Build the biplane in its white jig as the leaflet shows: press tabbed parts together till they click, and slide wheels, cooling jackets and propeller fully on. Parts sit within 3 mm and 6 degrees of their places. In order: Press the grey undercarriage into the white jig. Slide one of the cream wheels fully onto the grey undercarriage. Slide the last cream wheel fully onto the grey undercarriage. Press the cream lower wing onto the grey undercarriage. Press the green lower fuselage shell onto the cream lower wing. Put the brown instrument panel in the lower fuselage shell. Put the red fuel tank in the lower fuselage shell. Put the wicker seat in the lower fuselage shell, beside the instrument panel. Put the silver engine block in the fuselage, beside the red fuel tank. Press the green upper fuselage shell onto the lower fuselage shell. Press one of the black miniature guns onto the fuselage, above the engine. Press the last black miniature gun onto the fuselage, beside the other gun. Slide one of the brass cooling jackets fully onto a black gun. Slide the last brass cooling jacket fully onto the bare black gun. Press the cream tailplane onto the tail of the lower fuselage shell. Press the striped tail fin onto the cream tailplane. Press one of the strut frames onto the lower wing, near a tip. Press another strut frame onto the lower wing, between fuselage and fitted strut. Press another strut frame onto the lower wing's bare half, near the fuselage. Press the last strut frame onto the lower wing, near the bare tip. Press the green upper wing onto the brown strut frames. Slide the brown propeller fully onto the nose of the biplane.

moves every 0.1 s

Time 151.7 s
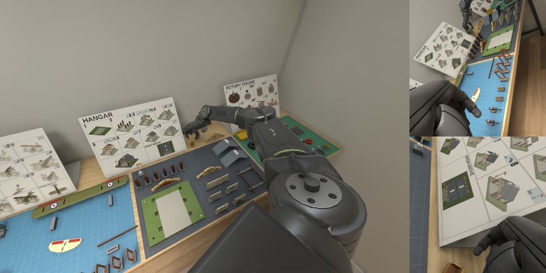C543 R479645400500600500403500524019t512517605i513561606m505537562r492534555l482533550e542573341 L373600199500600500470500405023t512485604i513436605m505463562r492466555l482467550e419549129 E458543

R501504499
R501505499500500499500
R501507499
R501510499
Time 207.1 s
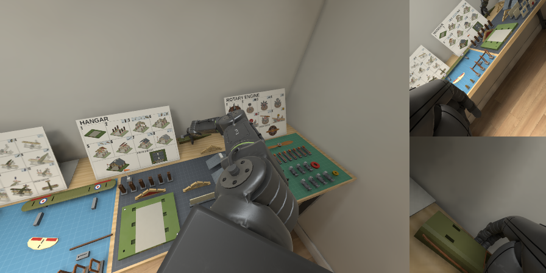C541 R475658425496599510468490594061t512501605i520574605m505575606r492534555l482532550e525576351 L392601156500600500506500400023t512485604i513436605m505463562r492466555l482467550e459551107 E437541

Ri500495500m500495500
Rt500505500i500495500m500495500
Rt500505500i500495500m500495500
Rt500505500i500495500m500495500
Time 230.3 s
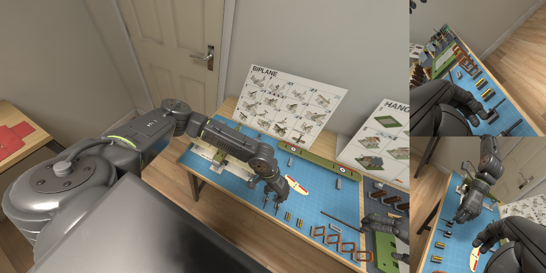C552 R601602251499600502445498583050t513508604i520570605m505570605r492534555l482533550e607546162 L559641289500600500415500552018t513476605i520446605m505446605r492466556l482467550e473581330 E532553

R555486441498505499500
R554487442498505499500
R550488447498505499500
R543489453499505499500
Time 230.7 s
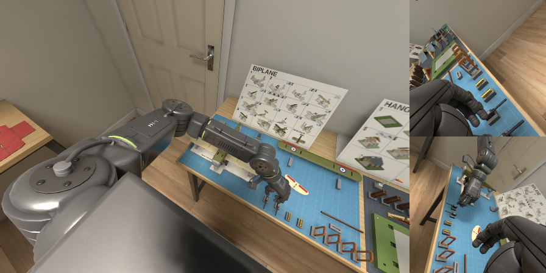C552 R616599235499600501449499586050t513508604i520570605m505570605r492534555l482533550e597542152 L560641289500600500415500553018t513476605i520446605m505446605r492466556l482467550e474581330 E532553

R532492464
R522494474499503499500
R512497485
hold
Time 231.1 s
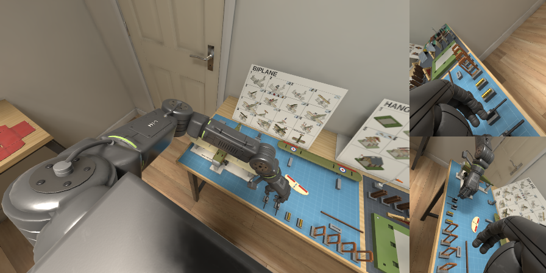C552 R625597226500600500452500588050t513508604i520570605m505570605r492534555l482533550e594541149 L560641289500600500415500552018t513476605i520446605m505446605r492466556l482467550e474581330 E532553

R501499497499500500500
hold
hold
R499499500
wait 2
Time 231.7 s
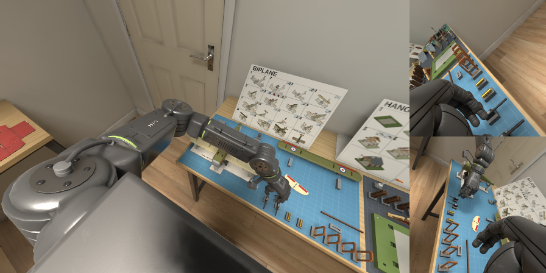C552 R626597225500600499452500588050t513508604i520570605m505570605r492534555l482533550e594541149 L560641289500600500415500552018t513476605i520446605m505446605r492466556l482467550e474581330 E532553

L498500501
L497500501
hold
hold
hold
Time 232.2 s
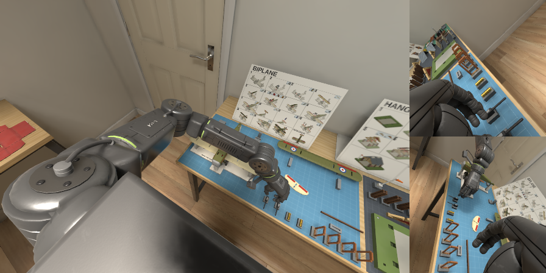C552 R626597225500600499452500588050t513508604i520570605m505570605r492534555l482533550e594541149 L559642290500600500415500552018t513476605i520446605m505446605r492466556l482467550e473581330 E532553

hold
L499501500
L498503500
L498505500
L498506500500499501500
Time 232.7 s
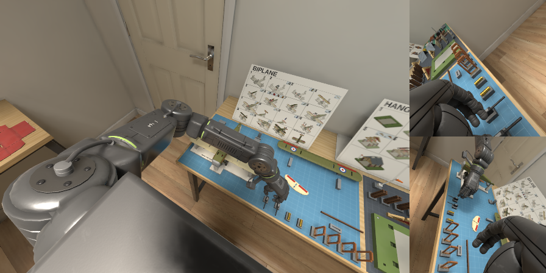C552 R626597225500600499452500588050t513508604i520570605m505570605r492534555l482533550e594541149 L559643290500600500415500552018t513476605i520446605m505446605r492466556l482467550e473581330 E532553

L498508500
L498510500
L498514499
L498518499
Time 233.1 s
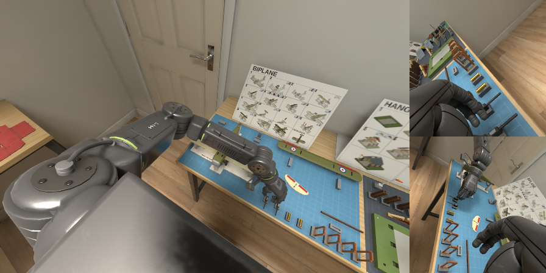C552 R626597225500600499452500588050t513508604i520570605m505570605r492534555l482533550e594541149 L559646290499600500414499552018t513476605i520446605m505446605r492466556l482467550e474583329 E532553

L499518500
L499515500
L499510500
hold
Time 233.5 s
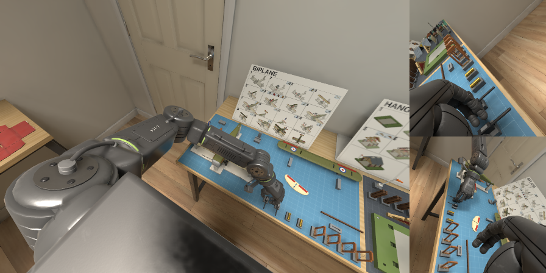C552 R626597225500600499452500588050t513508604i520570605m505570605r492534555l482533550e594541149 L559651290499600500414499552018t513476605i520446605m505446605r492466556l482467550e474585328 E532553

hold
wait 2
Lt500494500i500506500m500505500
hold
Lt500494500i500506500m500505500
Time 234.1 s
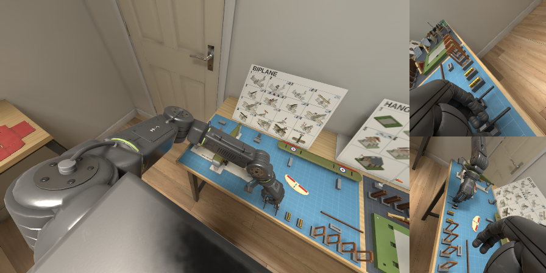C552 R626597225500600499452500588050t513508604i520570605m505570605r492534555l482533550e594541149 L559651290499600500414499552010t513472605i520450606m505449605r492466556l482467550e474586328 E532553

Lt500495500i500506500m500505500
Lt500495500i500506500m500505500
Lt500499499i499503499m500501499
Lt500494497i498503498m500502498r500500499l500500499
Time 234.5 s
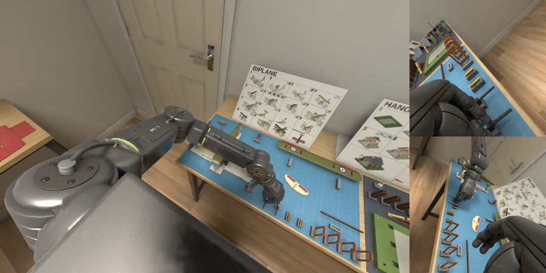C552 R626597225500600499452500588050t513508604i520570605m505570605r492534555l482533550e594541149 L559651290499600500414499552004t513470605i521453607m505452606r492466556l482467550e474586328 E532553

Lt501489496i498505498m500504498r500500498l500500498
Lt501486495i499506497m500505497
Lm500505498r500500498l501500498
Lt501488496i499507497r500500498l501499498
